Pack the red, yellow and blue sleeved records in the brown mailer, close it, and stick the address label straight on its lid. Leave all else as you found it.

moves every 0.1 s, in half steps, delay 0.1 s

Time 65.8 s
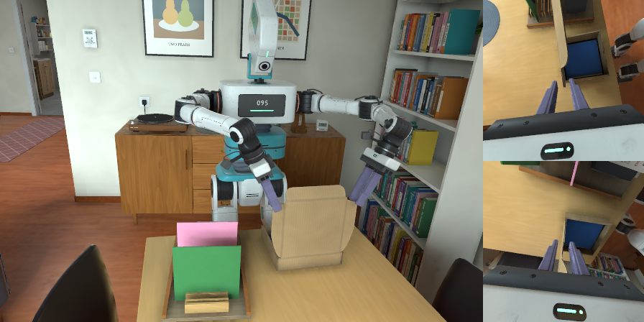C520 R535627488542591504482504598030e459565543 L599627500459590488481505598031e632565584

R504510501 L496508499
L498504500
hold
L500500500
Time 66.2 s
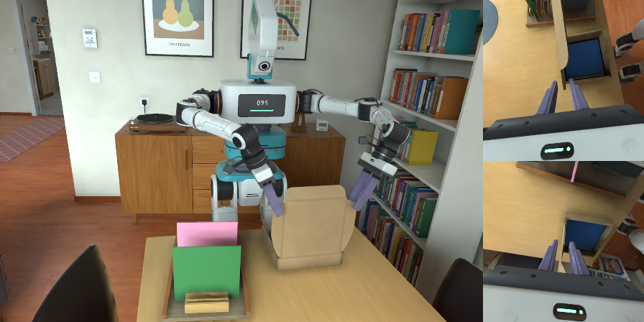C520 R536630488542591504482504598030e460566543 L598630500459590488481505598031e632566583

R500500500500500500471 L500498500500500500469
hold
L500500500
hold
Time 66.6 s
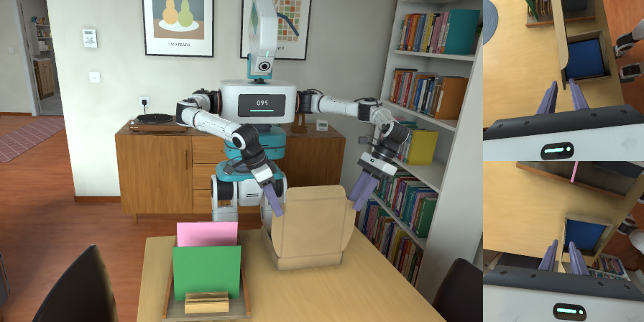C520 R536630488542591504482504598030e460566543 L598630500459590488481505598031e632566583

hold
hold
R500500500500502500500 L500500500500498500500
R500500502500516498500 L499500504500484500500
